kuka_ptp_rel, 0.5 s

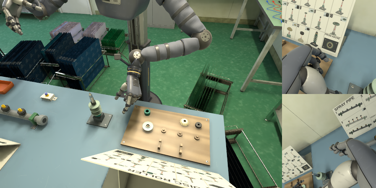R joints 46 41 -21 122 -110 78 -86, 510 -100 436, -1 90 -44, 93 -15 -33, 96, tips 15 -12 123, 21 106 124, 4 106 125, -13 107 122, -28 104 102. L joints 4 53 -37 122 -8 -67 130, 495 278 118, 55 -36 -76, -55 -84 -1, 52, tips 15 -1 125, 15 -91 125, 6 -43 73, -10 -40 63, -22 -40 57. Torso joints 852. Base. Camera 840 617 676, -57 -38 -73, -51 86 -4

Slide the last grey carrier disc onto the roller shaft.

R: PTP_REL {A1 -0.04, A2 -0.02, A3 -0.04, A4 -0.05, A5 -0.04, A6 -0.04, A7 -0.05}
L: PTP_REL {A1 -13.62, A2 5.70, A3 6.72, A4 -8.26, A5 -10.48, A6 11.25, A7 19.50}
L: GRIP(51.5)
L: SET_ring({ring_x 0.1, ring_y -0.6, ring_z 1.0})
L: SET_little({little_x 0.4, little_y 0.5, little_z 2.1})
